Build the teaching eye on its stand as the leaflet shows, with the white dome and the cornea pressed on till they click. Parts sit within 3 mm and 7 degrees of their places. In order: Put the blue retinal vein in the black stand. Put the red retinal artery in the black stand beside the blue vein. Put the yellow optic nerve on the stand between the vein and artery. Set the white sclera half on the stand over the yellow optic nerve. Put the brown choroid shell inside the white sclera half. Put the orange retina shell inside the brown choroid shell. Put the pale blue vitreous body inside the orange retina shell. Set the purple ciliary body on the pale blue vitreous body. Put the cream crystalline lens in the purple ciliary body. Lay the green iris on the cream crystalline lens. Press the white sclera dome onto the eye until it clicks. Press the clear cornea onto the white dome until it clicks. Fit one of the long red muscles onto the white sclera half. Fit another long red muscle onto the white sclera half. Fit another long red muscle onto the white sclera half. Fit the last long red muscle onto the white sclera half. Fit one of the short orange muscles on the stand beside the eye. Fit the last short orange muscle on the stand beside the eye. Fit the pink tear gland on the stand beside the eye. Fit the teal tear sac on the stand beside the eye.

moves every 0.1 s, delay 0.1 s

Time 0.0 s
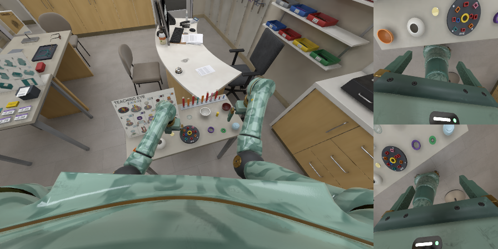C559 R570642337500600500600500497110e550604270 L478663326500600499600500497110e453611259

hold
R502500500500500499500
R507500500500498496500
R518499501499496490500
R530497502498494482500
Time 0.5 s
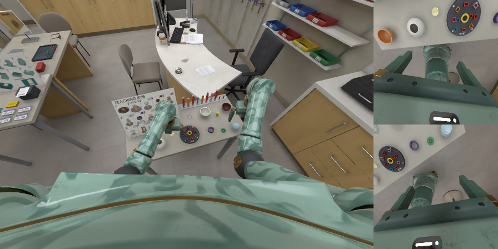C559 R571642337502600500600498498110e550604270 L478663326500600499600500497110e453611259

R543493504497491475500
R554486507495488469500
R563476510493486462500
R568462514492483454500
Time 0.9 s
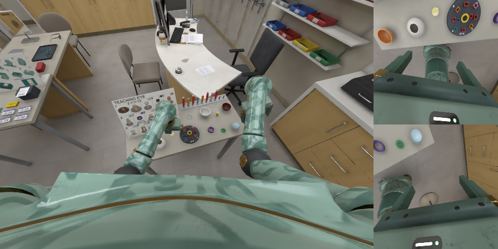C559 R592637340543590498589457515110e556604271 L478663326500600499600500497110e453611259

R568447519489479448500
R560431526485477442500 L500499499
R545418534481475437500
R523412543477474433500
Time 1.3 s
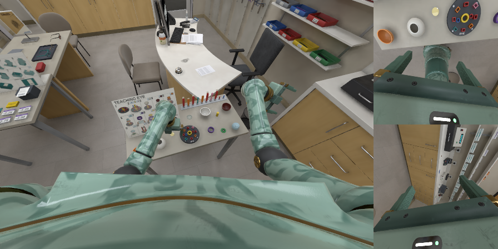C559 R619613350594532510524415547110e568603273 L478662326500600499600500497110e453611259

R495417551472473430500
R467431558468474429500
R445452562466476431500
R433473562465480434500
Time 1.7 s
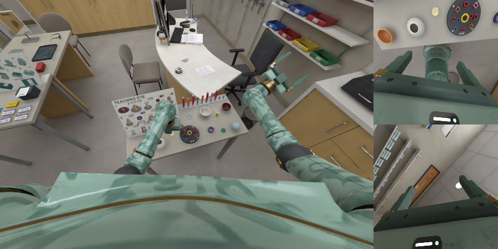C559 R613580373570450551431469565110e584598274 L478662326500600499600500497110e453611259

R429489558466484438500e528475512
R430497554468487442500e525469517
R434499548472490445500e521465520
R440500540476491447500e518461522
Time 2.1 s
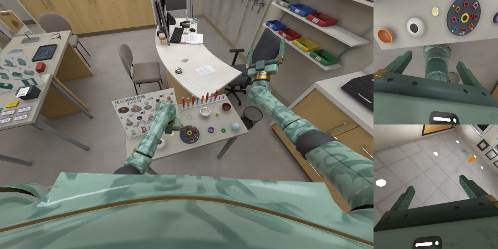C559 R583576397505449586435564541110e594588279 L478663326500600499600500497110e453611259

R448504531478491447500e516459520
R461508521480491448500e515457517
R476514512482492448500e514457514
R491518505483492449500e513457511
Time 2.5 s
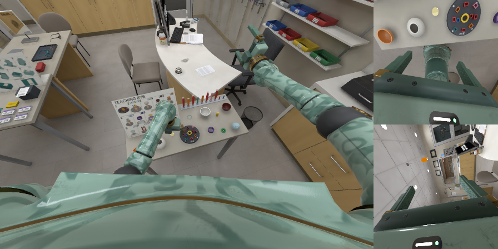C559 R564578409468489594500599512110e601571288 L478663326500600499600500497110e453611259

R505520498484491451500e512457507
R519520492484492454500e513459504
R529518487484492457500e512463500
R536515483484492461500e510466499
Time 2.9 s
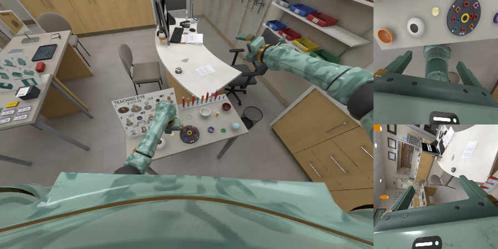C559 R567587409465530589560580497110e606554292 L478662326500600499600500497110e453611259

R540512480484493465500e508469499
R542508478484493470500e508473495
R541505477485494474500e507475496
R538503478487495478500e505479495
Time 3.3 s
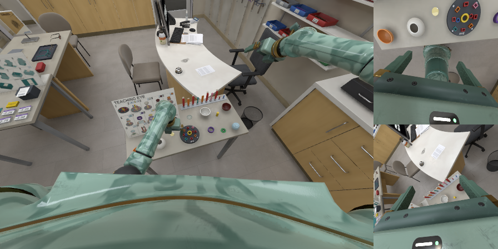C559 R587592400484567573595531493110e610541291 L478663326500600499600500497110e453611259

R534501480488496482500e504483495
R527500482490496486500e503486497
R521499485492497490500
R514499489494498493500
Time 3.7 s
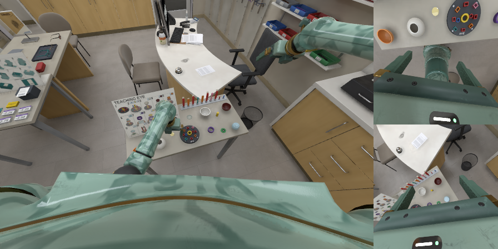C559 R601593392498579561600505496110e613533289 L478663326500600499600500497110e452611259

R507499494497499496500
R502499498
hold
hold
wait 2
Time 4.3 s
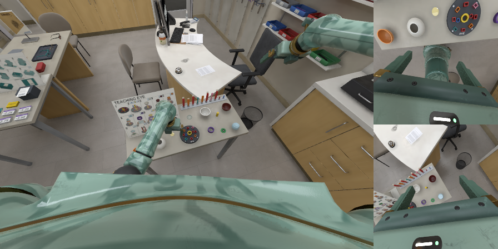C559 R604593389501582558600500497110e614531288 L478663326500600499600500497110e452611259

hold
R499499500
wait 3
L500499501
L501496504501501500500
L503490511503503499500e496499507
L504482518506505499500e492497513
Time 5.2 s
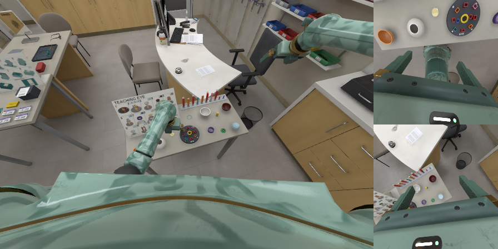C559 R604593390501582558600500497110e613531288 L478662327500600500600500496110e453611260

L505475525508507499500e490494519
L508469530509509499500e489491524
L509463533510510499500e486488529
L510456534511512499500e483483532
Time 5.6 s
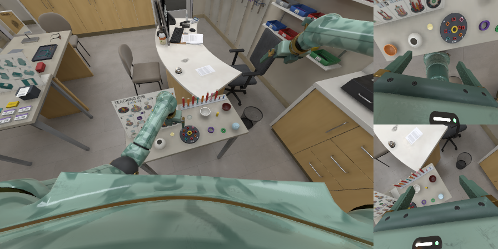C559 R604593390501582558600500497110e613531288 L480652337502599511599500486110e449608267

L509451534511514500500e480479535
L507449532511515502500e478474537
L505447528511516503500e475469538
L502446524511517505500e473463537
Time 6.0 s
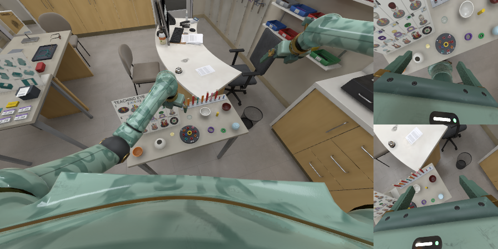C559 R604593390501582558600500497110e613531288 L484634351504597524595503470110e440599282

L497447520509516507500e471457536
L491449516507515508500e470451533
L484452511505514510500e468447528
L476455507503512511500e467443522
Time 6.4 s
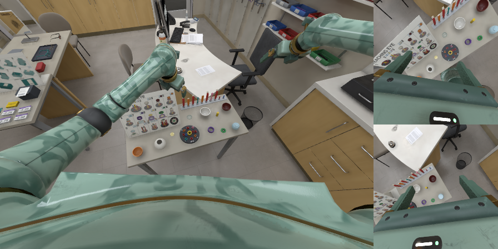C559 R604593390501582558600500497110e613531288 L483608362503592539582520447110e428581298

L467459504501509512500e466441515
L459460500499506512500e465439508
L453463496497502511500e465438501
L448464492495499510500e465440493
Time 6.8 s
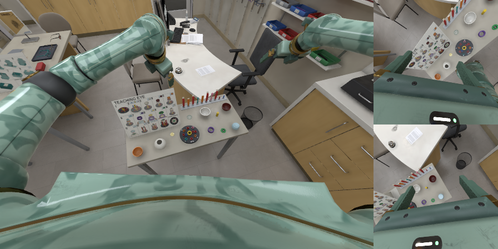C559 R604593390501582558600500497110e613531288 L470590364492591542569535436110e413555304

Re500499499 L444466487494496509500e467444487
L443468482493494506500e469447481
L445471477491492504500e469454475
L448473474491491501500e472460472
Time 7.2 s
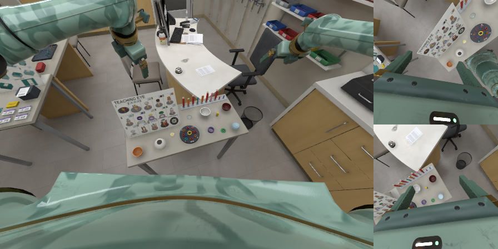C559 R604593390501582558600500497110e613531288 L447575358479592534567539436110e398531299

L453476471491490498500e473466469
L459480468491490496500e475471467
L465483468491490495500e478478468
L472487469492491493500e481484470
